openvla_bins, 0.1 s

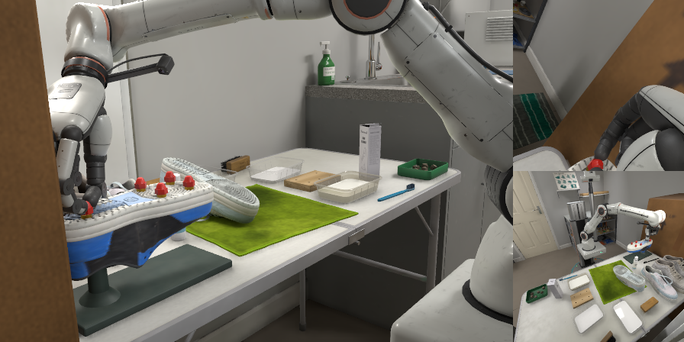R -236 57 682, 3 99 13, -13 13 -98, 2, tips 24 48 154, 26 81 157, 9 62 97, -14 57 87, -30 57 78. Base. Camera 1072, -3 -97 -24

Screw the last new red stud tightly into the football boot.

128 128 128 129 157 137 0 128 129 128 128 128 128 128 129 128 128 128 128 128 128 127 128 128 128
